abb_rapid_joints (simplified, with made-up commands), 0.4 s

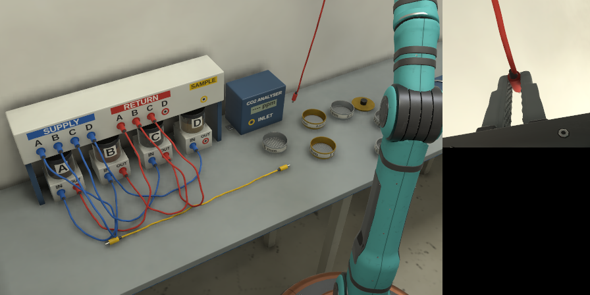R joints 27 4 57 62 92 -59, 676 -97 638, 58 69 -42, -76 65 0, 12. Camera -466 633 1056, 69 -27 -67, -36 -93 1
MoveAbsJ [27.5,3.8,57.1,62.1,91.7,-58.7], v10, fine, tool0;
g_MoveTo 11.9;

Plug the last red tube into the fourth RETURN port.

MoveAbsJ [23.7,-9.7,69.1,55.6,80.6,-51.1], v300, fine, tool0;
g_MoveTo 0.4;
